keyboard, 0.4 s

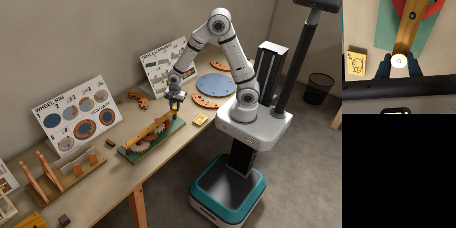R 23 1030 1185, 0 100 -1, -93 0 37, 30. Base. Camera 1113, 0 67 74, 100 0 0

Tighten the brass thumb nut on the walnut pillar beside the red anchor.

> s1 e47 l1 x10
